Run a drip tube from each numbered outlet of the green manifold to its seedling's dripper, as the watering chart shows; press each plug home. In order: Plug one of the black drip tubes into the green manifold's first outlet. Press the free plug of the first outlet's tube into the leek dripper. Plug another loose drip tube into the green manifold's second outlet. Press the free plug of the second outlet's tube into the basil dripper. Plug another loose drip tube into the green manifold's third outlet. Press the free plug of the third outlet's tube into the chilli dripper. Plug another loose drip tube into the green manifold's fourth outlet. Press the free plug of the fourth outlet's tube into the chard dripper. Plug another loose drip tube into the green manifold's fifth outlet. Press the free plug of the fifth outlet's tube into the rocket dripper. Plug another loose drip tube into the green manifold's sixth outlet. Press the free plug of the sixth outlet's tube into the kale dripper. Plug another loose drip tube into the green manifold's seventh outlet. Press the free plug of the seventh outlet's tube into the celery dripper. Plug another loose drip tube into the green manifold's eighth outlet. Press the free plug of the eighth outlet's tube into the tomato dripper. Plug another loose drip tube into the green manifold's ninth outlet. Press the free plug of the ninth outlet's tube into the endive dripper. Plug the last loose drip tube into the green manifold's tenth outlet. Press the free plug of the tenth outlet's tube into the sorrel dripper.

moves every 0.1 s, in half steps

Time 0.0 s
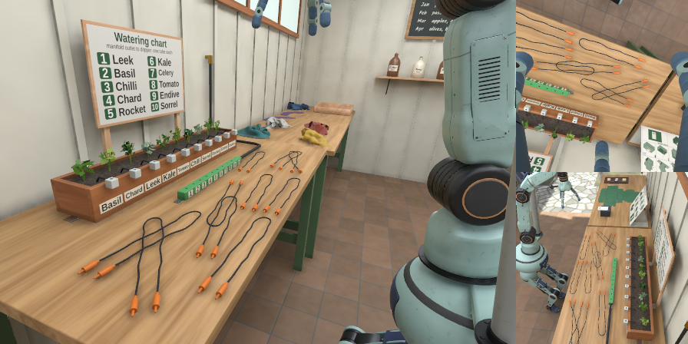C520 R520474407500600500448500415142t500418647i571541647m429541647e593456392

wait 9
R498502500t500501500i499500500m501500500
R493510494500496500500t500512500i490494500m510494500
R486522488499488498500
R475540477497478497500t500510499i491495499m509495499
R463560466497472497500t500507499i491495499m509495499
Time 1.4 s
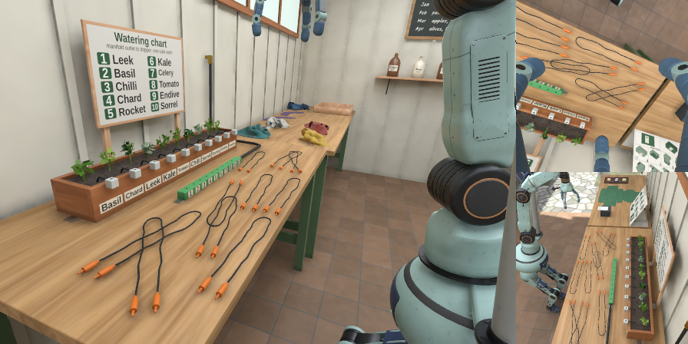C520 R517479404502600499456499410123t500430647i560535647m440535647e593456392

R453578457496466499500t500506500i490495500m510495500
R446588451494460499500t500505500i490494500m510494500
R445590449494460499500t500506500i489494500m511494500
R445592449494462500500t500507500i490494500m510494500
R445592449493462502500t500508500i490494500m510494500
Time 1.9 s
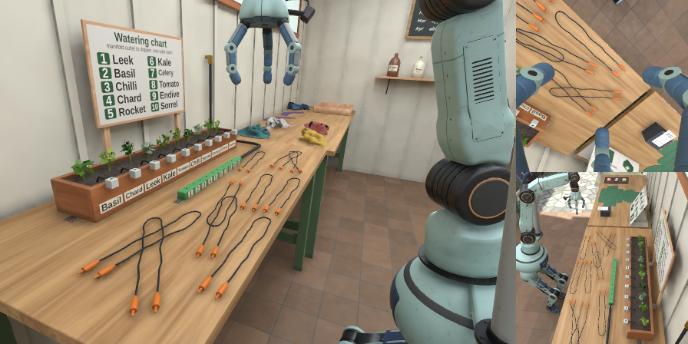C520 R503502391505600495489496401094t500440646i545526647m455526647e586458391

R446590451493464502500t500509500i490494495m510494495
R444592451495466505500t500509500i490494492m510494492
R444594451495466505500t500509500i488493487m512493487
R446594451495468505500t500511496i489494490m511494490
R448594452494470507500t500512492i490494494m510494494
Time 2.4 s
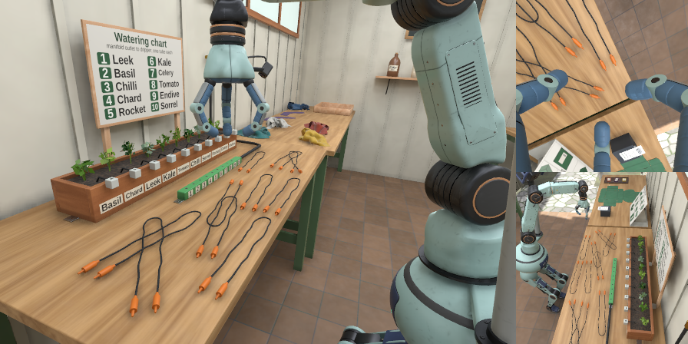C520 R488528377505600492522491403057t500455646i528516634m472516634e573463389

R446596451494470507500t500512489i492495498m508495498
R448594454494470507500t500513490i495497500m505497500
R448596454496472509500t500510494i497498500m503498500
R450598454496474509500t500507497
R451598457496474509500t500505499
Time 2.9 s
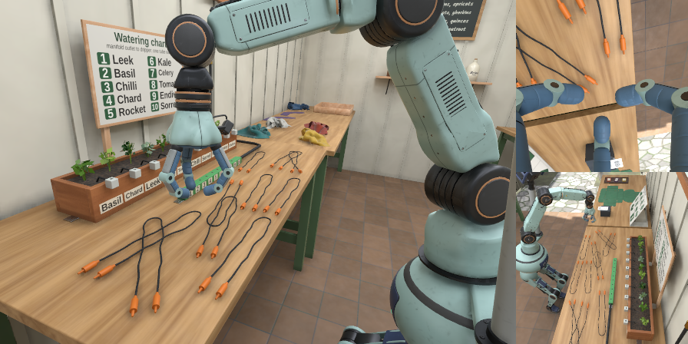C520 R475554364502599489548489413033t500473633i520511633m480511633e558471384

R449600456496474509500t500504500
R453600457496476509500t500495501i496498498m504498498
R458600463496478509500t500502500i499500500m501500500
R466594471498482508500i501500500
R472584479499486506500i502501501m498501501
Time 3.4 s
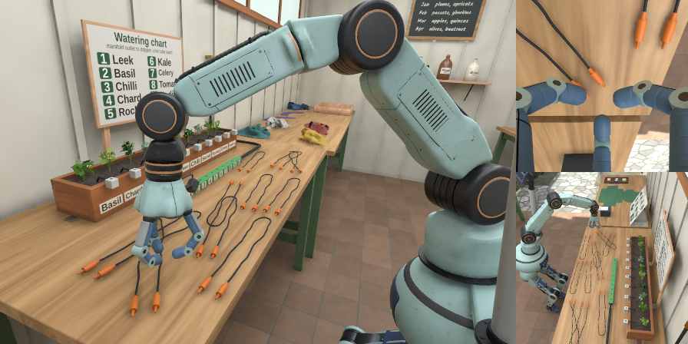C520 R463581354499599486566490426028t500476633i518511632m482511632e543484379

R483560487499492504500
R493536496
R498516500
R500506500
hold
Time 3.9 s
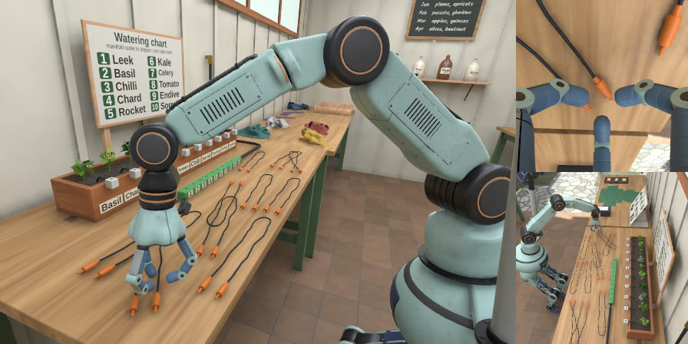C520 R461590352498599485569491428029t500477633i520511633m480511633e539489378

hold
R494518499500498500500
R490538498
R491548496500498500500
R495546497500496500500
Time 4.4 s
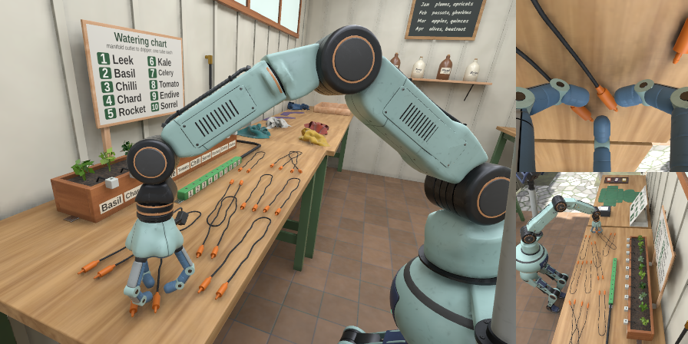C520 R460597351498599485570491429029t500477633i520511633m480511633e536493377

R497528497
hold
hold
hold
Rt500504501i496498500m504497500
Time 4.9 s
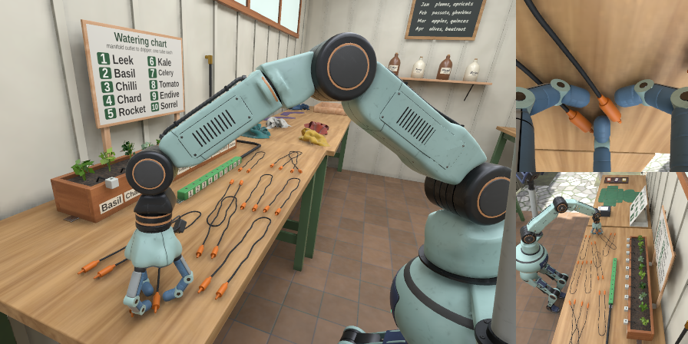C520 R459600351498599485571491430029t500478632i519511632m480511633e535495377

hold
Ri496498500m505497500
Rt500503500i496498500m505498500
Rt500503500i496498500m505498500
Rt500503500i496497500m505498500
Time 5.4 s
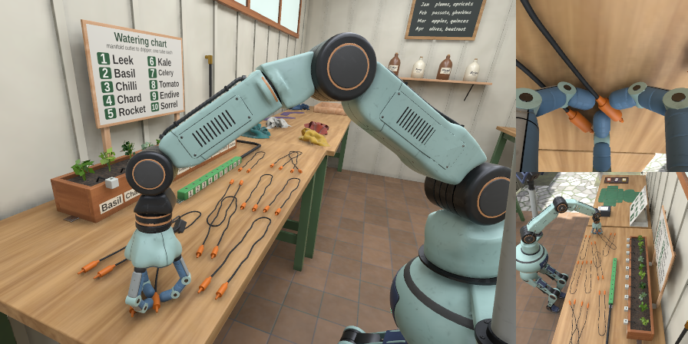C520 R459600351498599485571491430016t500484632i514508633m487507633e535495377

Rt500504500i501500500m500500499
Rt500499500i499500500m502499499
Rt500503498i494497497m507496496
Rt500506496i489494493m512494493
Rt500509494i486492490m514493490
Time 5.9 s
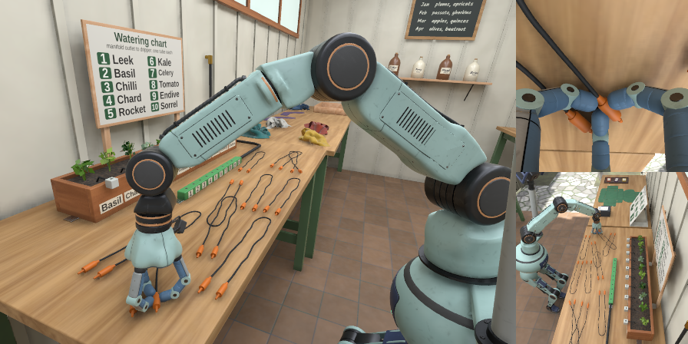C520 R459601351498599485571491430010t500488631i513507632m489504632e535495377

Rt500507496
Ri486493491
Rt500503499i490495494m508499495
hold
R500498500498502500500
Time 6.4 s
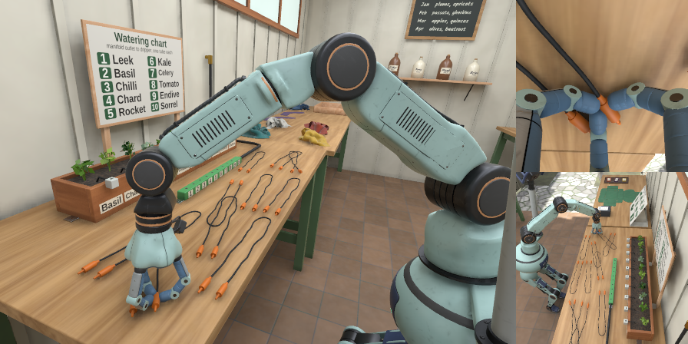C520 R459601351498599485571491430008t500489630i513508632m490501631e535495377

R500488502496508499500
R501474504494518499500
R499454510488532497500
R499438518483548494500
R499432529480560489500
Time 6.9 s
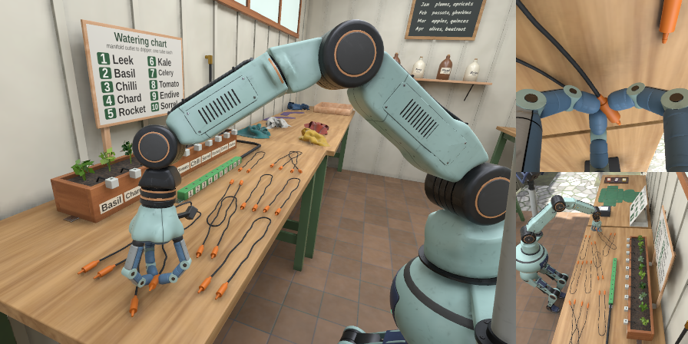C520 R459589354496597476546480414008t500489630i513508632m490501631e538490381

R498438539477568486500
R496446547475570483500i489493493m509499494
R497452553474570481500i490494494m508500495
R495460559474568479500i489493493m509499494
R497466561473568477500t500504497i487493492m511499493
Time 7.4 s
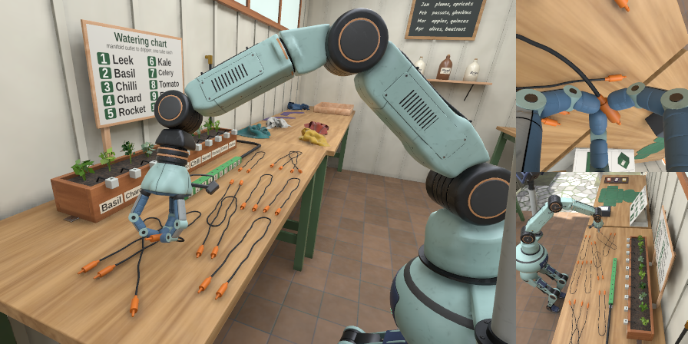C520 R458576367491590458481457411008t500489630i513507632m490501631e544484391

R496470563473568475500t500505497i486492491m512498492
R495474567471568474500
R495478569471566474500
R496482571470564474500
R496484571468564473500
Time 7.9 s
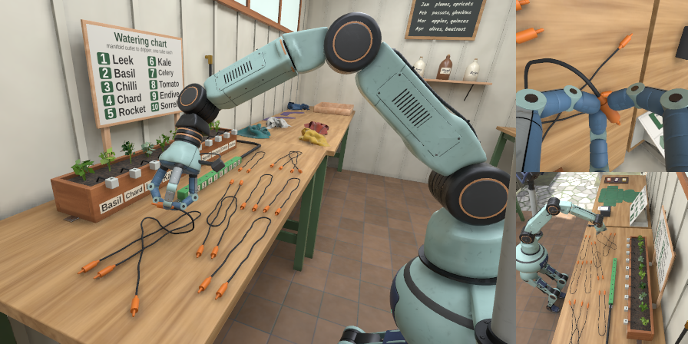C520 R457569385481580444425451455007t500489630i513508632m490501631e547483401

R495486575468564473500
R497488578466562473500
R497490578464560472500
R497494578461560474500
R496494581459560473500
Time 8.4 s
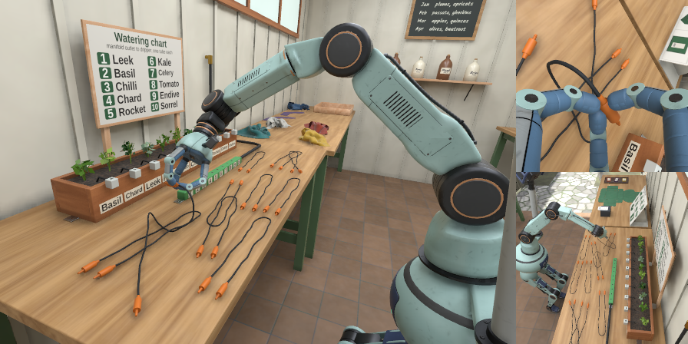C520 R455566406464566434407470521007t500489630i513508632m490500631e549486413

R496496581457556473500
R494498581455556474500
R495500583453556474500
R495500583453552476500
R495504585448550477500
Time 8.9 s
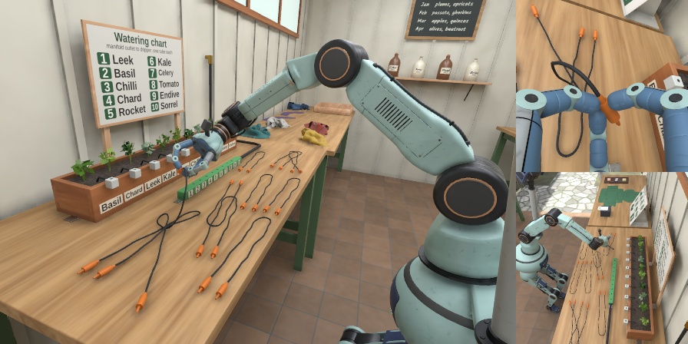C520 R453565429444548432428512568007t500489630i513508632m491500631e550492425

R492508587446550478500
R492510587441548479500
R490516586439546480500
R489526584438540482500
R487536583438538484500
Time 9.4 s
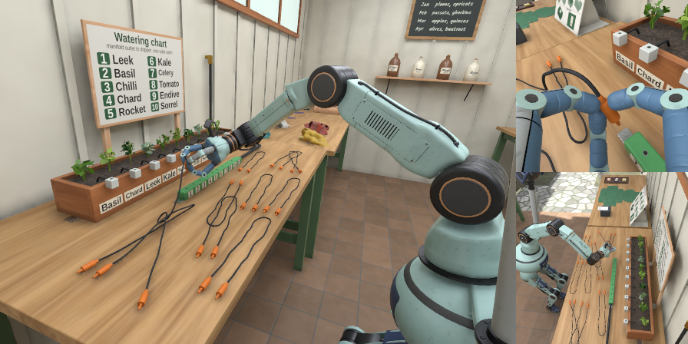C520 R450569452425525439465564568007t500490630i513508632m491500631e550504438

R486548571443532488500
R486558554451524490500
R486552530468514494500i487491490m512500493
R491538512484506496500
R496520501t500503498i489492492m510501495
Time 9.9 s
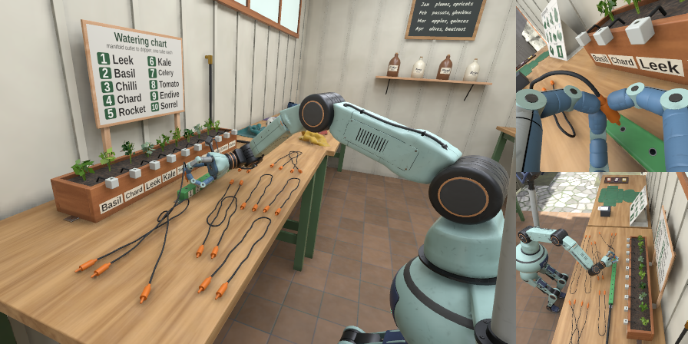C520 R447580462418512444480585548007t500490630i513508632m491500631e548522445

Rt500502499i490493493m508502496
R500500500
hold
hold
R500504498500502500500
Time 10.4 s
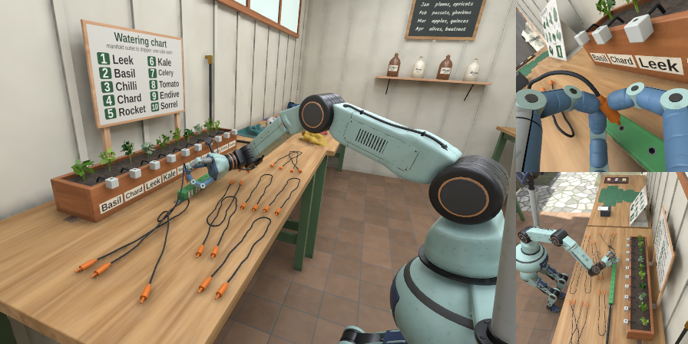C520 R447581462418512445480585549007t500489630i513507632m491500631e548522445

R499508498498502500500
R499510498
R499510498498500500500
R499510498
R497510497
